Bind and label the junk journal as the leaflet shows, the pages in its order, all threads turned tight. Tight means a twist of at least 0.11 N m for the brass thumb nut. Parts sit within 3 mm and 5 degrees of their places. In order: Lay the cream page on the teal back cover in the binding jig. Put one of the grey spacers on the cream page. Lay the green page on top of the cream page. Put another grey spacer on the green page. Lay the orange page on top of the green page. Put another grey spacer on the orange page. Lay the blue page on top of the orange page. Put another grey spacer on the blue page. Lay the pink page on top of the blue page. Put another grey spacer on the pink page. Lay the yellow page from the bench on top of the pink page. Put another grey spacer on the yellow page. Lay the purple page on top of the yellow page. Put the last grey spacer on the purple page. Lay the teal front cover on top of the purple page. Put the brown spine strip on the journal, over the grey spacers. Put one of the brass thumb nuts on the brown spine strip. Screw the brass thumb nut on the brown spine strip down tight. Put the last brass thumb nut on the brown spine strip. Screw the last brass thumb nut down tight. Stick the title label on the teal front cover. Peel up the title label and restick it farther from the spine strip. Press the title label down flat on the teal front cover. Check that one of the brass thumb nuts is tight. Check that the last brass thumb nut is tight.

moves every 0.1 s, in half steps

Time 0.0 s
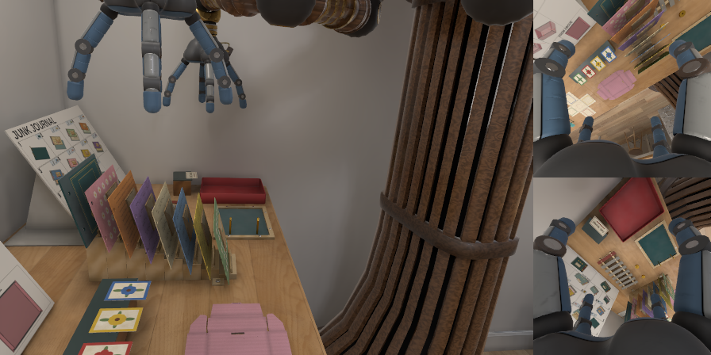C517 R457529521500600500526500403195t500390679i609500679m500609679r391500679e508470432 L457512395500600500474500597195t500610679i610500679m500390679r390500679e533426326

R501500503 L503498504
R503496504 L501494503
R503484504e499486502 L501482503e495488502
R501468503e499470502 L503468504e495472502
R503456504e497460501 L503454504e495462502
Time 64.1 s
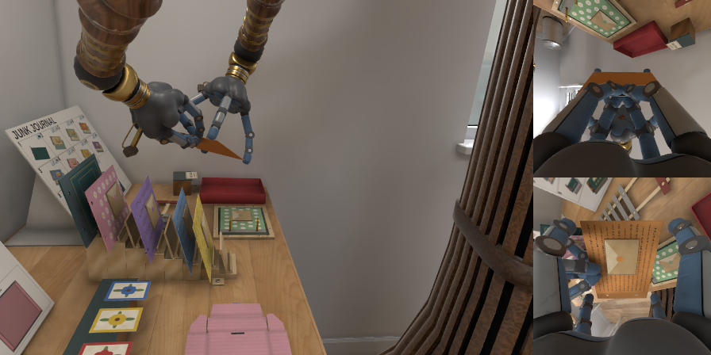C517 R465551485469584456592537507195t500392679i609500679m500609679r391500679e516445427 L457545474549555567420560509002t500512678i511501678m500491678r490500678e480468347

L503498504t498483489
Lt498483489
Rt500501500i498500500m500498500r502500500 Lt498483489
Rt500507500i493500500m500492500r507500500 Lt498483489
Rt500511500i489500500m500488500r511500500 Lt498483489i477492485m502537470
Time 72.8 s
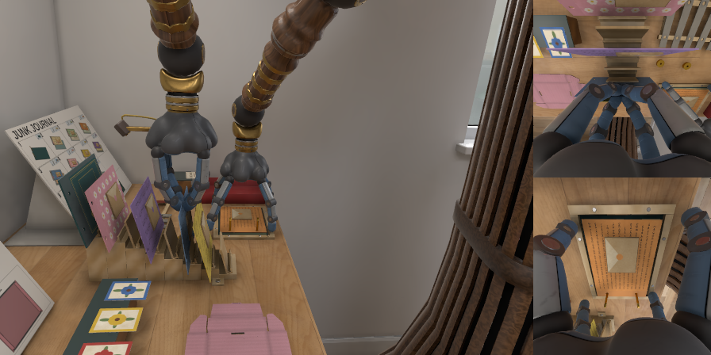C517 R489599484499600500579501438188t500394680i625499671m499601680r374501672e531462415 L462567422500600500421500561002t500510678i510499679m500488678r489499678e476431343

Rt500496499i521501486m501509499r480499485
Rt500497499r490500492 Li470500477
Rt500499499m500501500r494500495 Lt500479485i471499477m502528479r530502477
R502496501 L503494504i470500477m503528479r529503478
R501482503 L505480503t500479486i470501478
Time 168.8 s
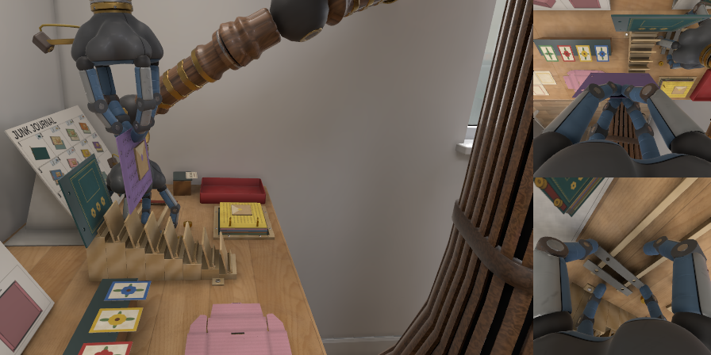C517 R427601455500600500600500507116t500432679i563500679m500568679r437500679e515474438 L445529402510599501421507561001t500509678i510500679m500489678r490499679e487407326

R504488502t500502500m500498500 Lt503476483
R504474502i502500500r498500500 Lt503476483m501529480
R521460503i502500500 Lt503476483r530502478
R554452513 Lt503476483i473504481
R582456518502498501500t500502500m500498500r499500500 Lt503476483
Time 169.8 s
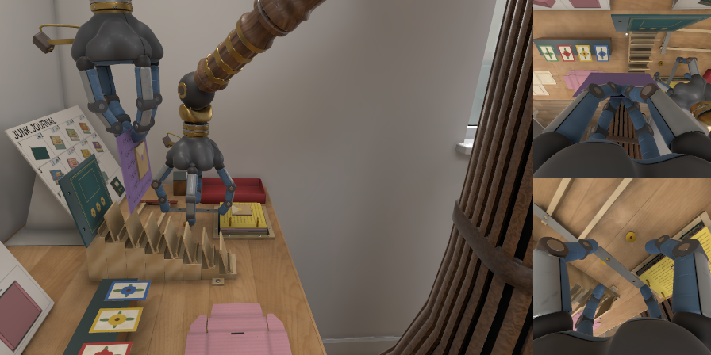C517 R460587462498600499600502509117t500431679i566500679m500568679r434500679e531456412 L445529402510599501421508561001t500509678i510500679m500489678r490499679e487407326

R607492514 Lt503476483r530502479
R605496513502498496500 Lt503476483
R595498511 Lt503476483
R577500511501498498500 Lt503476483
R558500508 Lt503476483
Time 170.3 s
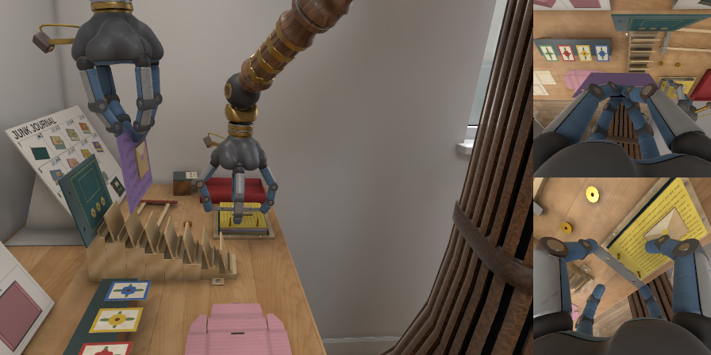C517 R487586465499600500599501512117t500431679i566500679m500568679r434500679e543453403 L445529402510599501421507561001t500509678i510500679m500489678r489499679e487407326

R537500507 Lt504476483
R521500503 Lt504476483
Lt504476483
R504498502 Lt504476482
Lt504476482
Lt504476482
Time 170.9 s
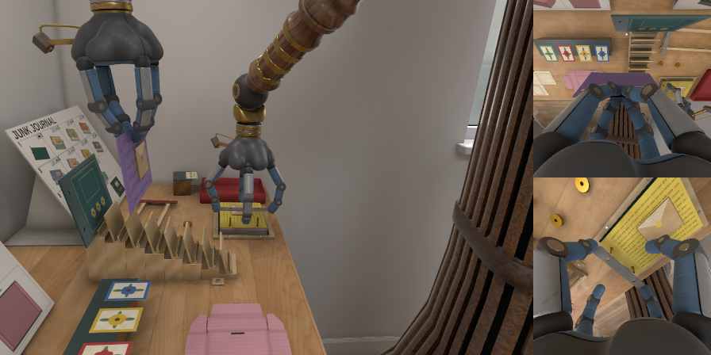C517 R491586465500600500599500512117t500431679i566500679m500568679r434500679e545453401 L445530402510599501421508561001t500509678i510500679m500489678r490499679e487407326

Lt504476483
Lt504476483
Lt504476483
Lt504475483
Lt504475483
Lt504475483
R504504502 Lt504475482
R503510504 Lt504475482
R502518505 Lt504475482i474504482
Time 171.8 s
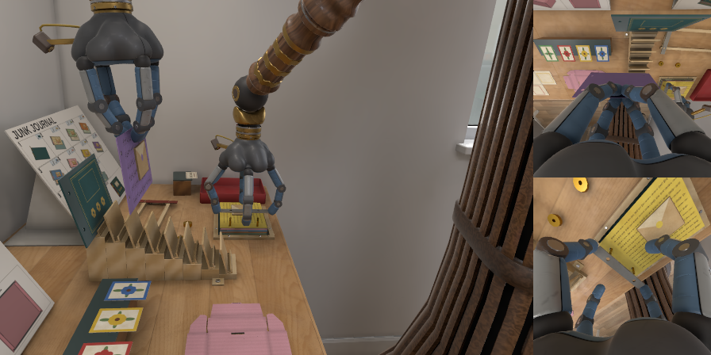C517 R491587465500600500599500512117t500431679i566500679m500568679r434500679e545454402 L445529402510599501421507561001t500509678i510500679m500489678r490499679e487407326

R501524507502498501500 Lt504475482r529502479
R502524505 Lt504475482
R502518501502500501500 Lt504475482i473505481m501528480
R504516502504500502500 Lt504475482
R504516502505500503500 Lt504475482i474505482
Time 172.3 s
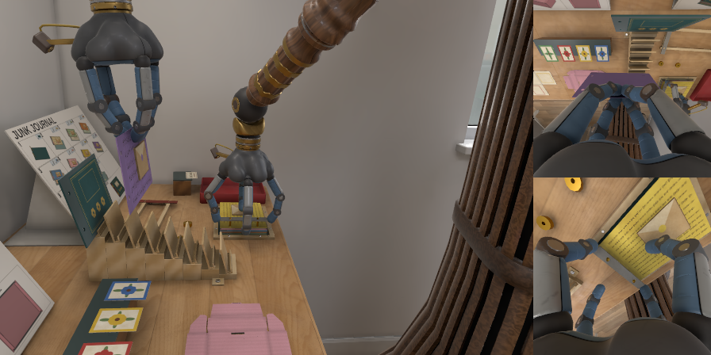C517 R491594466499600503599500513117t500431679i566500679m500568679r434500679e545458402 L445529402510599501421507561001t500509678i510500679m500489678r489499679e487407326

R503510499t500501500m500499500 Lt504475482
R503504499502500501500t500500501m501500500 Lt504475482
Rt500499500i501500500m500501500r499500500 Lt504475482
Rt500498500i502500500m500502500r498500500 Lt504475482
Rt500497499i503500500m500503500r497500500 Lt504475482r529502480
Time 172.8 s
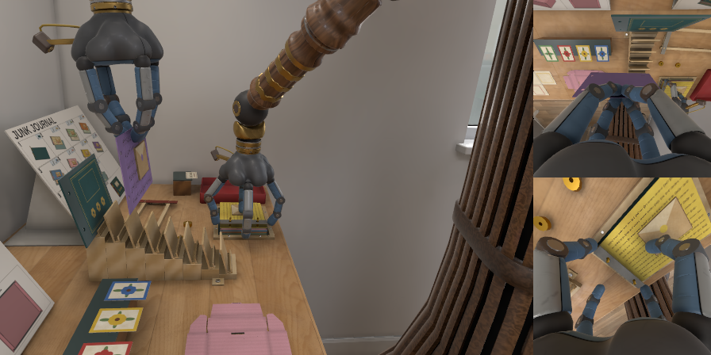C517 R491595466499600504599501513120t500430679i567500679m500570679r433500679e547460402 L445529402510599501421507561001t500509678i510500679m500489678r489499679e487407326

Rt500496500i505500500m500504500r495500500 Lt505475482
Rt500495500i508500500m500506500r492500500 Lt505475482
Lt505475482
Lt505475482
Lt505475482
Lt505475482
Lt505475482
Lt505475482
Lt505475482
Lt505475482
Lt505475482
Lt505475482
Lt505475482
Lt505475482
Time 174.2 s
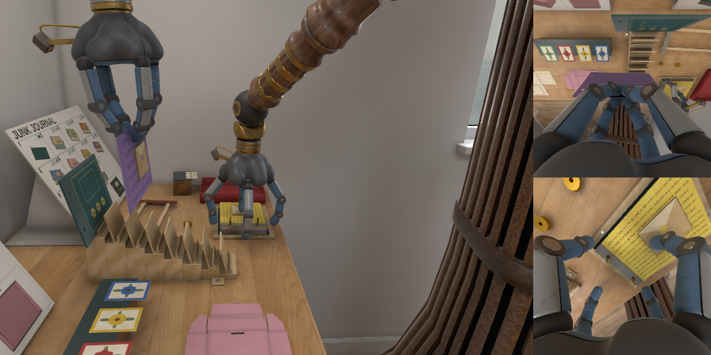C517 R491595466499600504599501513132t500424679i575500679m500576679r425500679e547460402 L445529402510599501421507561001t500509678i510500679m500489678r489499679e487407326

R502494501t500494500i506500500m500506500r494500500 L503498508501498498500t505475482
R504488502t500489500i512500500m500511500r488500500 L505502518504496495500t505475482
R502476505t500484500i516500500m500516500r484500500 L507506535507490490500t505475482
R498460508497500501500t500483500i518500500m500517500r482500500 L509510554510482485500t505475482
R495448515494500504500t500484500i518500500m500518500r482500500 L510512565512478479500t505475482i474505483
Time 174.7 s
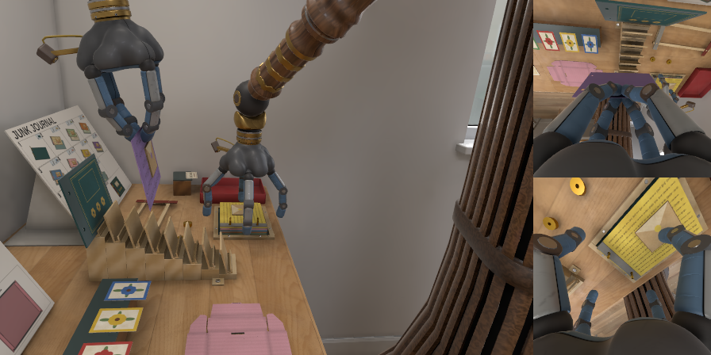C517 R491588467498600503599502513170t500404679i595500679m500595680r405500679e547456401 L447531411519598509416512553001t500509678i510500679m500489678r489499679e485412328

R492444530490500506500t500484500i517500500m500517500r483500500 L512514571513478478500t505475482
R490442539485498508500t500490500 L511516572515478478500t505475482
R487444545484498510500t500496500 L513516573515476478500t505475482i473505481
R485446544484498510500t500498500i501500500m500501500 L511516572515476478500t505475482
R485446544481498511500 L512516571515476478500t505475482i474505482
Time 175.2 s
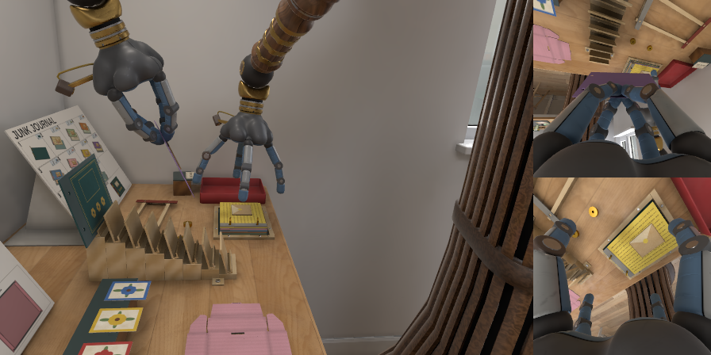C517 R486573477489599489598513514195t500391679i609500679m500609679r391500679e538449405 L450536432536589527410525537001t500509678i511500679m500489678r489499679e479428334

R483444543481498511500t500500499 L512516571515476478500t505475482
R478444540481498511500 L512516571515476478500t505475482
R475444537481498511500 L514516571515478478500t505475482
R474444536481498511500 L514516571515478478500t505475482
R470446530480498513500 L514516571515476478500t505475482
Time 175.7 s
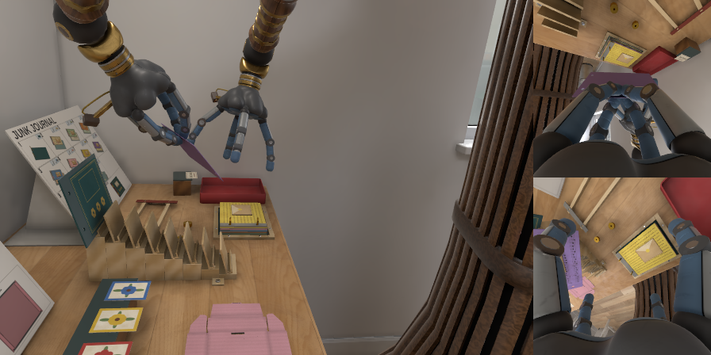C517 R479557486479594472596525513195t500392678i609500679m500609679r391500679e524443417 L453540452546575548411540521001t500509678i511500679m500489678r490499679e477445339

R468448524480498513500 L514516571515476478500t505475482
R470452521482500509500 L515516570515476478500t505475482
R472458515485500508500 L514516567514476480500t505475482i475505483
R477466511488498507500 L512514562513480482500t505475482
R482474509490498506500 L513510551511484486500t505475482
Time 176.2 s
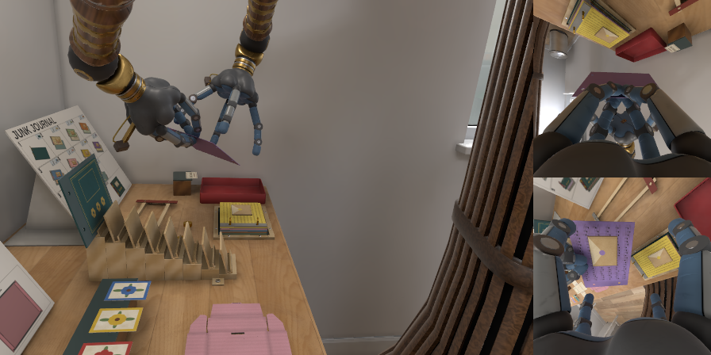C517 R470546490472587459593535510195t500392678i609500679m500609679r391500679e514436429 L456544471547559565418556510001t500509678i511500679m500489678r490499679e478462345

R488480507493500505500 L509508536507486490500t505475482i474505482
R493486505496500505500 L506504523505490494500t505475482
R497492501 L505500513t505475482i475505483
L504500506501498498500t505475482r529503479
Lt505475482
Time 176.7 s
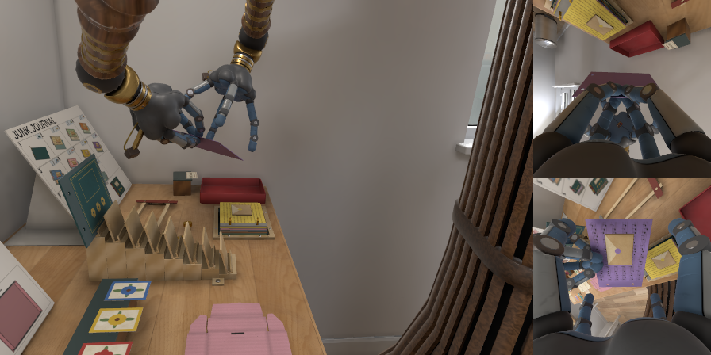C517 R468543490470585457592537509195t500392678i609500679m500609679r391500679e512435431 L456545475546554570420559507001t500509678i511500679m500489678r490499679e479467346

Lt505475482
Lt505475482
Lt505475482
Lt505475482
Lt505475482
Lt505475482
Lt505475482
Lt505475482
R501504498 Lt505475482
R495512491499500502500 Lt505475482
R490522484500500504500 Lt505475482
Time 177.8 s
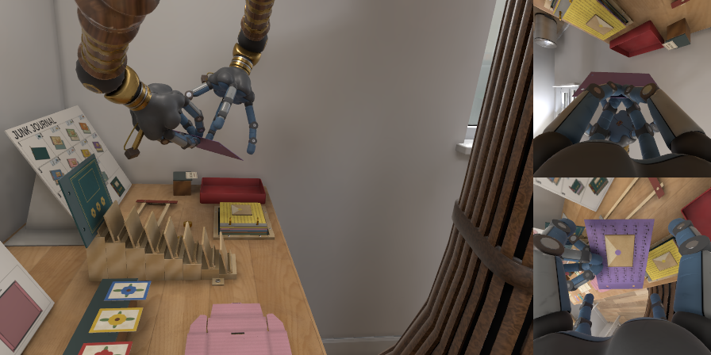C517 R467545489469585457592538509195t500392678i609500679m500609679r391500679e512435431 L456545475546554570420559507001t500509678i511500679m500489678r490499679e479467346

R486530478 Lt505475482
R487530480 Lt505475482
R495522488 Lt505475482
R500512496 L504498502t505475482
R500504500 Lt505475482
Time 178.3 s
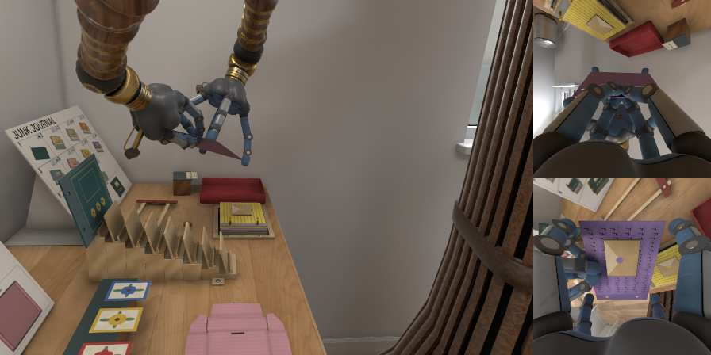C517 R464551485468585457592539509195t500392678i609500679m500609679r391500679e513439429 L456545475546554570420559507001t500509678i511500679m500489678r490499679e479467346

Lt505475482
Lt505475482
Rt500506501i495500500m500495500r505500500 Lt505475482
Rt500512501i489500500m500490500r511500500 Lt505475482
Rt500512500i489500499m500490499r511500499 Lt505475482
Rt500508499i490500499m500490499r510500499 Lt505475482
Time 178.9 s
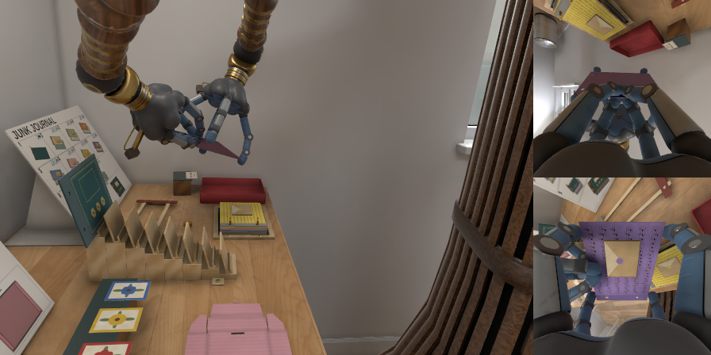C517 R464551485468585457592539509175t500403679i597500679m500598679r403500679e513439429 L456545475546554570420559507001t500509678i511500679m500489678r489499679e479467346

Rt500503500i496500500m500490500r504500500 Lt505475482
Rt500496501i497499501m500499501r503501501 Lt505475482
Rt500498502i493499502m499497502r506501502 Lt505475482
Rt500500502i494499502 Lt505475482
Rt500506500i490500501m499491501r511501501 Lt505475482
Lt505475482
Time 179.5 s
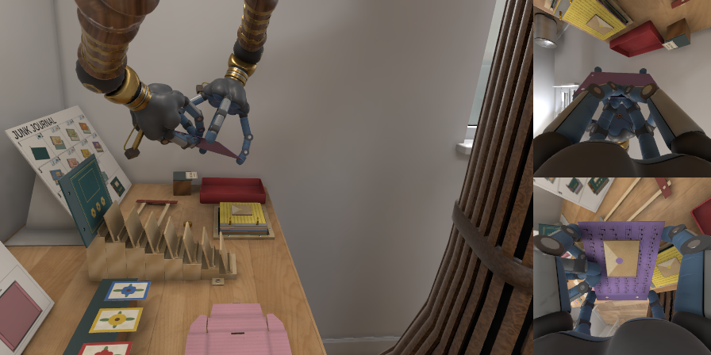C517 R464551485468585457592539509173t500402680i594501680m501595680r405499679e513439429 L456545475546554570420559507001t500509678i511500679m500489678r490499679e479467346

Lt505475482
Ri493497501 Lt505475482i476505484
Rm497492501r508503501 Lt505475482
Rt500504501i494496501 Lt505475482
Rr507504501 Lt505475482i475505483
Lt505475482
Lt505475482
Rm496493501 Lt502487492i487503493m500515491r516502491
Lt500501500i499500500m500501500r501500500
Li501500500m500499500r499500500
Ri493495501m495493501r507505501 Lt500501499i501500499m500499499r499500499
Lt500501499i502500499m500499499r499500499
Lt500502499i502500499m500498499r498500499
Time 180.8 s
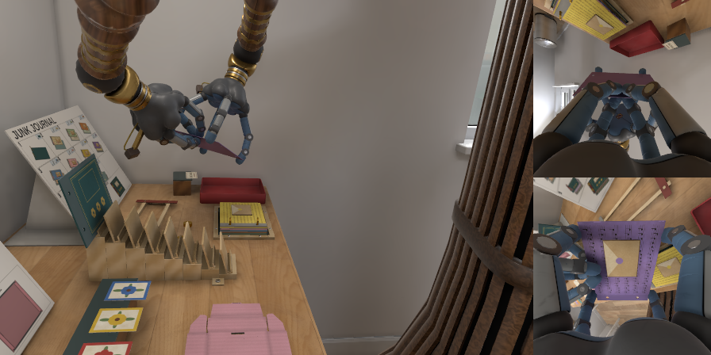C517 R464552485468585457592539509171t500403679i592501679m502594679r407499679e513439429 L456545475546554570420559507007t500513679i513500679m500486678r487498679e479467346

Lt500508500i508500500m500492500r491501500
Lt500509501i509500500r489502500
R504498502 Lm500494501r492502500
Lt500503500r497501500
hold
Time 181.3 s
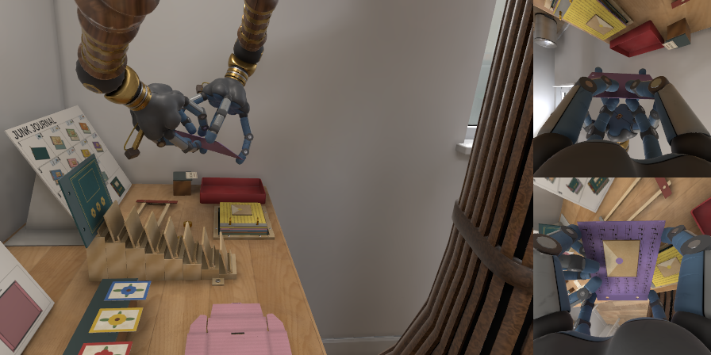C517 R464551485468585457592539509172t500403679i592501679m502594679r407499679e513439429 L456545475546554570420559507024t500522679i522500679m500478678r477500678e479467346

hold
R505502509 L500492496
R510510520500502500500 L496482485
R519522525502508496500i494495501m494493501r508506501 L486474469497504505500
R528534520504516491500 L475470455491512514500
R532538511507524486500 L466472446488518521500
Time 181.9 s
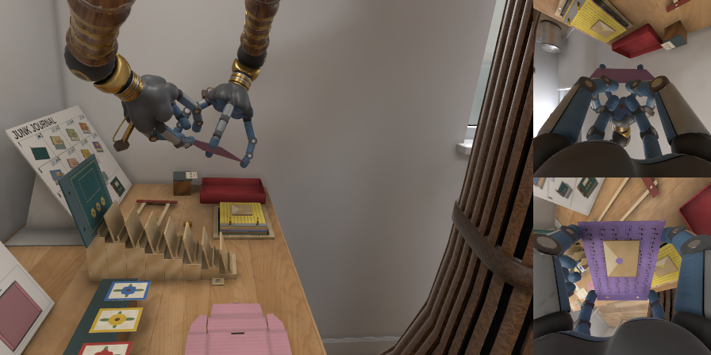C517 R468556489468586460593536504172t500403679i593501679m502594679r407499679e512442431 L453541468546559567417556508024t500522679i523500679m500478679r477500678e479461343

R533536501509528482500 L464478447485522522500
R530532493511528483500 L464484451484522523500
R531532491511530483500 L466484455483522525500
R531532491511530483500 L467484453483524525500
R529532490511528481500 L467486453483524525500
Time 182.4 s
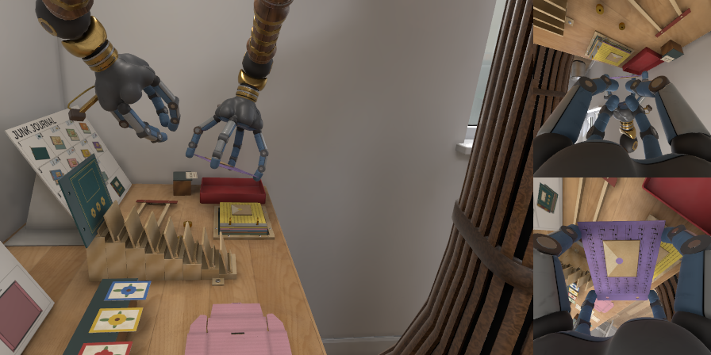C517 R476567488475594476596521479172t500403679i593500679m502594679r407499679e518442423 L442537453542577548410538520024t500522679i523500679m500478679r477500678e476446344

R529532492511528481500 L466486452483522525500
R529532490509528482500 L466486452483522525500
R529532492509528482500e506490492 L468486451483522525500
R529532492511528481500e510498489 L468486451484522523500
R527532491511528483500e521522479 L467486453484522523500
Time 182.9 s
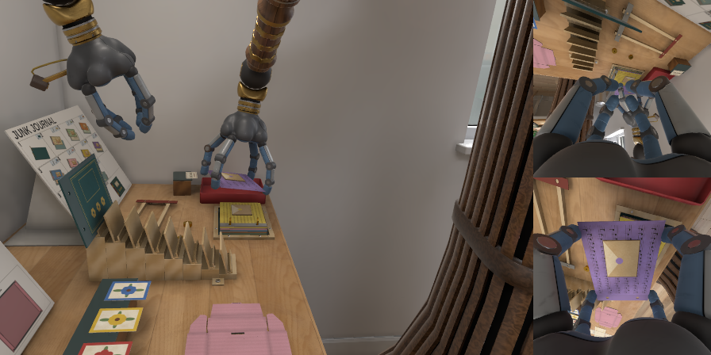C517 R483575486486598489590508457172t500403679i593500679m502594679r407499679e522440418 L433534440532590530408522533024t500522679i523500679m500478679r477500678e475432345

R529536490509528482500e523536480 L467486453483522525500
R523542494508524484500e520546485 L468484451483522525500
R515552496505516489500e520564490 L468486451483522525500
R509548500503510495500e512556497 L469488454483522525500
R504532502 L469486454483520525500
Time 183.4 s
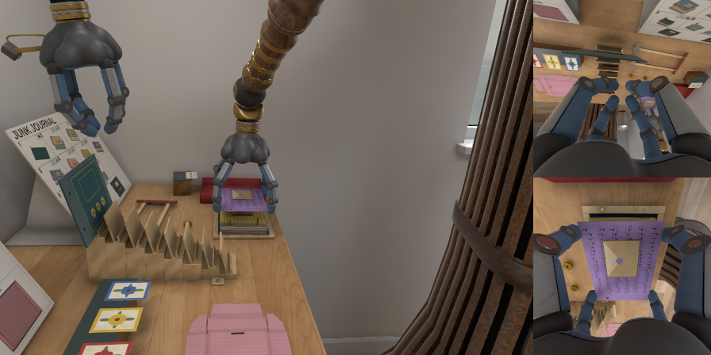C517 R489589485499600498578500438172t500403679i593500679m502594679r407499679e528453414 L422531424512599509415506552024t500522679i523500679m500478679r477500678e476420345

R502516501501502498500 L473494460487518522500
L477512469490514515500
L485520481493508510500
R502498501 L495522493
L500514500
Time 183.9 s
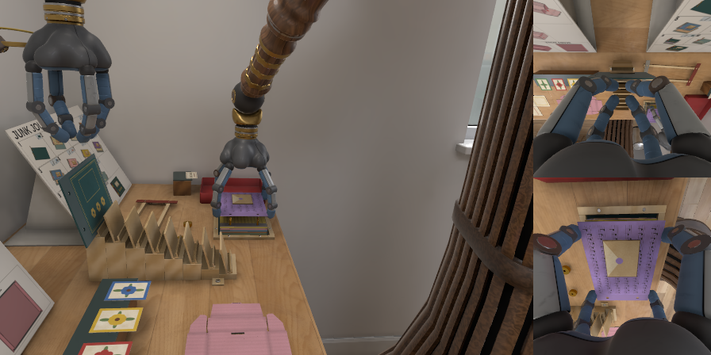C517 R489591484500600499578499437172t500403679i593500679m502594679r407499679e528455414 L415534416500600500420500561024t500522679i523500679m500478679r477500678e477418345

hold
L503498504
hold
hold
hold
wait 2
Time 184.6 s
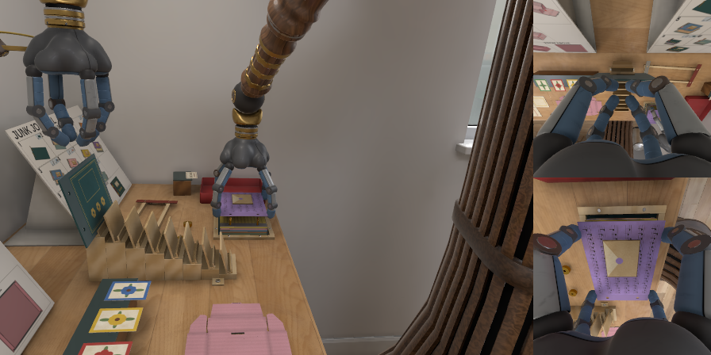C517 R489591484499600499578500437172t500403679i593500679m502594679r407499679e528455414 L415535416500600500420500560024t500522679i523500679m500478679r477500678e477418345

R502506501 L502512501
R502512501 L502526501500502500500
R502514501 L501540503
R502512501t500504501i495497501m496494501r506504501 L503548504t500498500i497500499m500502500r502500500
Rt500501500i498499500m499498500r502501500 L507542504t500495500i494500499m500504500r504500500
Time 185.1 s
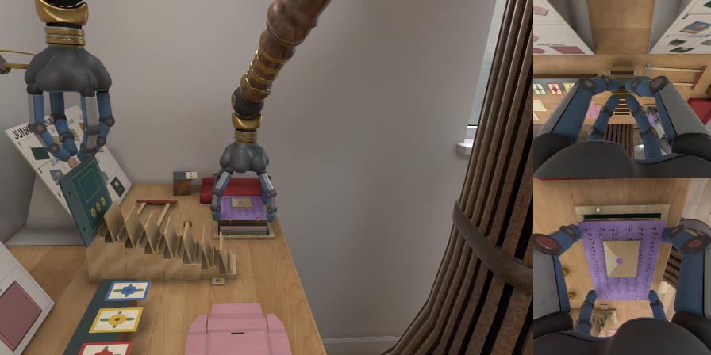C517 R489594484500600498578499437172t500403679i593500679m502594679r407499679e528457415 L415542416500600500421500561024t500522679i523500679m500478679r478500678e475424346

Rt500499500i501500500m500501500r499500500 L510530503i495500500m500505500
Rt500499500i501500500m500501500r499500500 L513518502t500495500i496500500m500505500r504500500
Rt500498500i502499500m499502500r498501500 L513510502t500495500i495500500m500505500r504500500
Rt500498500i502499500m499502500r498501500 L508504502t500495500i495500500m500505500r504500500
Rt500495500i507499500m499506500r493501500 Lt500495500i495500500m500505500r504500500
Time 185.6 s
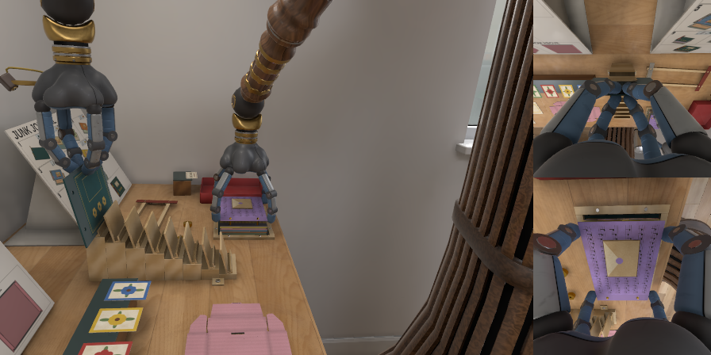C517 R489594484499600499578500437177t500400679i595501679m502597679r404499679e528457415 L417549416500600500421500561010t500514679i515500679m500485679r483500679e475426347

Ri507499500m499507500r492501500 L504498502t500501500i495500500m500500499r505500500
Rt500498500m499504500r495501500 Lt500498499i498500499m500503498r501500499
Rt500501500i502500500m499501500 Lt500490494i487499492m501514492r512500493
Lt500482489i476499483m501525484r522500484
Rm499500500 Lt500478485i470499478m501531478r529501479
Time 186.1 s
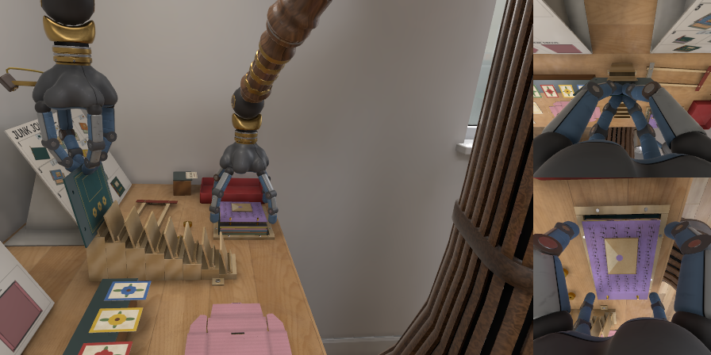C517 R489594484500600499578499437186t500397679i602500679m501603679r397500679e528457415 L417549416500600500421500561005t500512678i511501678m499488678r487499677e475427346

Lt500479486r527501481
Lr526502482
Li472499480
R502498501
R502484501499498502500
R503470504
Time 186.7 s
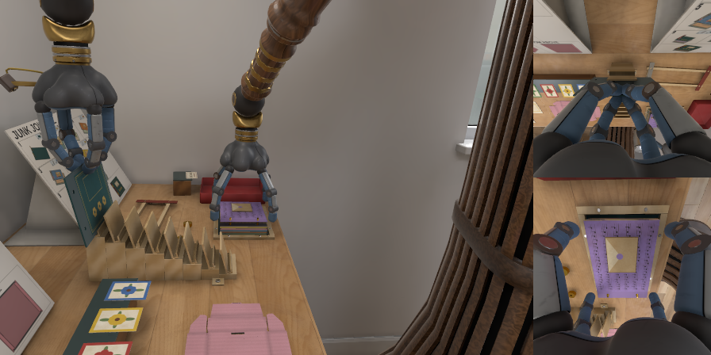C517 R489592485499600498578500438186t500397679i603500679m500603679r397500679e528456415 L417549416501600500421500561003t500511678i511501678m499488678r488499677e475427347

R502468505502490501500
R502474505504482500500 Lm503529480r526503482
R502486505505480498500
R501494507504478497500
R500496509504478497500
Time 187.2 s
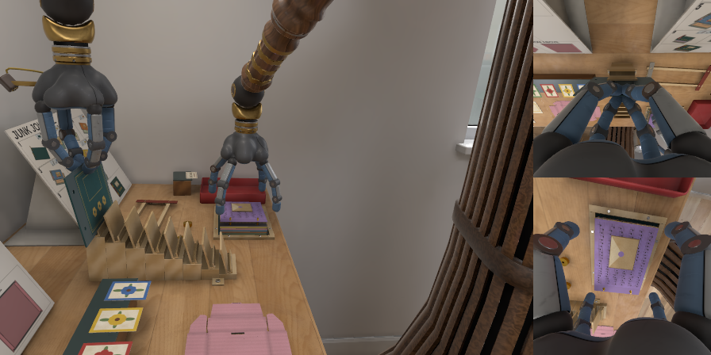C517 R489587486500600501587501451186t500397679i603500679m500603679r397500679e531455412 L417549416501600500421500561003t500511678i511501678m499488678r488499677e475427347

R501496507504478500500
R501496507504478500500 Li472498479r526504482
R501496507504480500500
R502496505504480500500
R502496505504478500500
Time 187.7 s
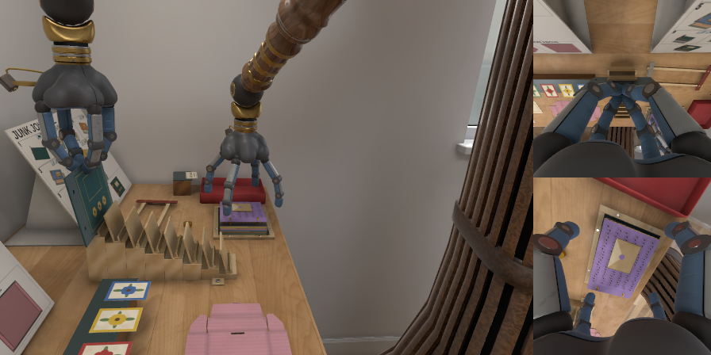C517 R488586487500600506595502470186t500397679i603500679m500603679r397500679e535458410 L417549416501600500421500561003t500511678i511501678m499488678r488499677e475427347

R501496507503478499500
R501496507504478497500
R501496507505478498500 Lm504529479r526505482
R503496508504480500500
R503496508504480500500
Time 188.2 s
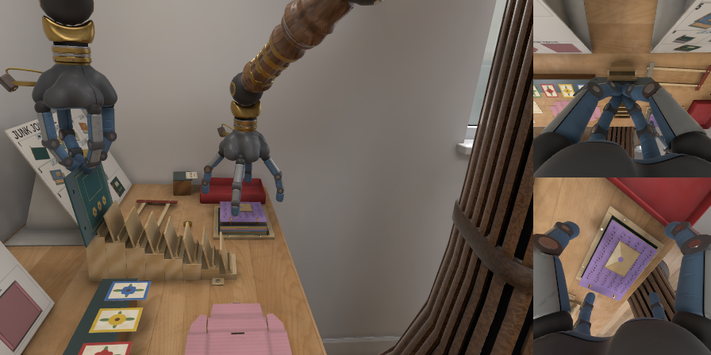C517 R488585489500599510600501492186t500397679i603500679m500603679r397500679e538461408 L417549416501600500421500561003t500511678i511501678m499488678r488499677e475427347

R501496507504478500500
R501496507504478500500
R501496507504480500500 Lm505529479r525506482
R501502507503484499500
R502510505503490499500
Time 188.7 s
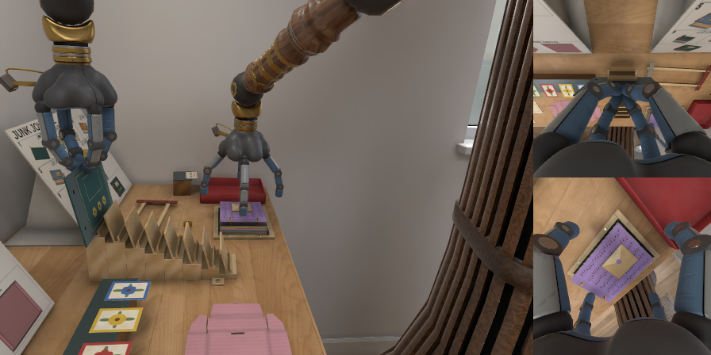C517 R488585491498599514599500511186t500397679i603500679m500603679r397500679e542465407 L417549416501600500421500561003t500511678i511501678m499488678r488499677e475427347

R503514504500494500500
R504514502
R504508502
R504502502 Li472497479r525507482
R505500503
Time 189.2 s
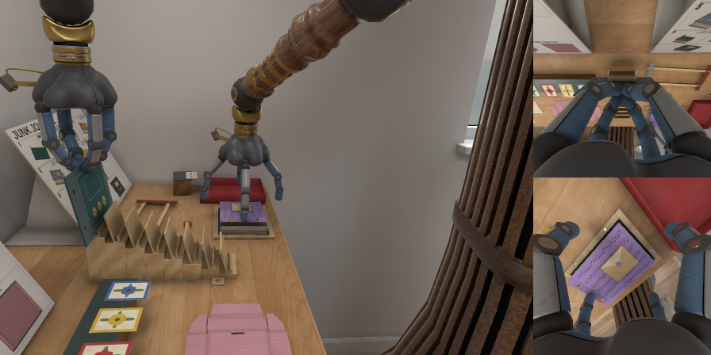C517 R488588491498599513599500513186t500397679i603500679m500603679r397500679e542467407 L417549416501600500421501561003t500511678i511501678m499488678r488499677e475427347

hold
R502504501
R502510501
R501512503 Lt500479486m506529480r525508483
R501506503
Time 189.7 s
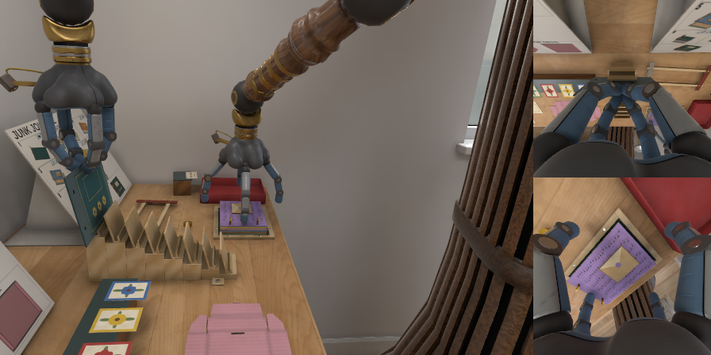C517 R488590491498599513599500513186t500397679i603500679m500603679r397500679e542468408 L417549416501600500421500561003t500511678i511501678m499488678r488499677e475427347

R502490501
R503476499500502500500
R503470499499508502500
R503474499497514501500
R503488495496522500500
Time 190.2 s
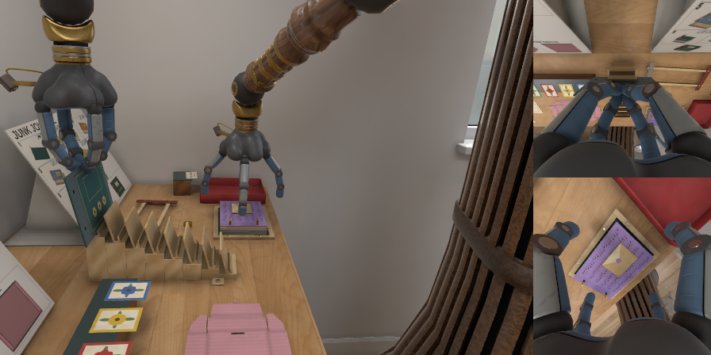C517 R488584490498599512600501505186t500397679i603500679m500603679r397500679e541464407 L417549416501600500421501561003t500511678i511501678m499489678r488499677e475427347

R503504495495530502500
R503512495493534501500 Li471496479m507528480r525509483
R504512493493534501500
R503512490493532501500
R504512491492532503500
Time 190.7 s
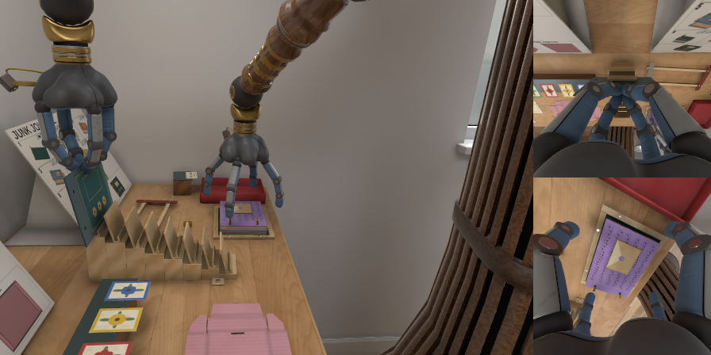C517 R488588488500600506596502473186t500397679i603500679m500603679r397500679e535460410 L417549416501600500421501561003t500511678i511501678m499489678r488499677e475427347

R504510493494534504500
R504512493495534502500
R504510493493532501500
R504510493493530501500 Lt499479486m508528480r524510483
R503508495495524502500
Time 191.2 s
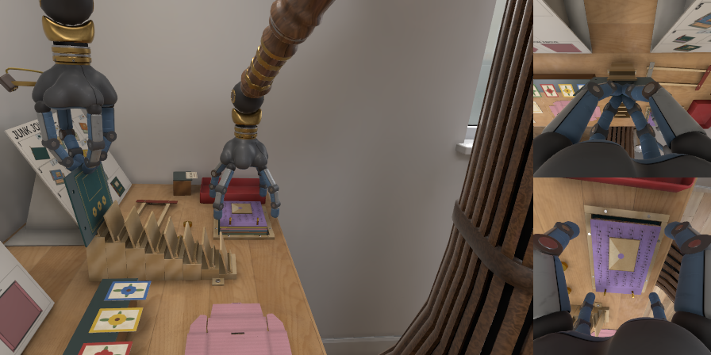C517 R489591485500600500583501445186t500397679i603500679m500603679r397500679e530456413 L417549416501600500421501561003t500511678i511501678m499489678r488499677e475427347

R504506497495518502500
R504504497497512501500
R503502499497508501500
hold
Li471495478r524511483
